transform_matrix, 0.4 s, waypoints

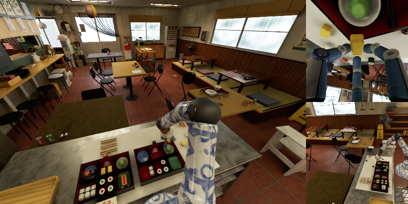R 530 -177 909, 26 -36 -90, 86 50 6, 23, tips 0 -21 147, 18 12 147, -14 8 144. Base. Camera 24 122 1598, 79 -27 -55, -32 -95 0
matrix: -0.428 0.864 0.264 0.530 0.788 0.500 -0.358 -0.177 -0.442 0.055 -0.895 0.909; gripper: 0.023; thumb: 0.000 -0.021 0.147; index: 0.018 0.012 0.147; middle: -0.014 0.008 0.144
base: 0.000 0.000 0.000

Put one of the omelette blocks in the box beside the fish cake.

matrix: -0.731 0.585 0.352 0.482 0.490 0.809 -0.325 -0.086 -0.474 -0.065 -0.878 0.905; gripper: 0.008; thumb: 0.000 -0.017 0.145; index: 0.013 0.007 0.144
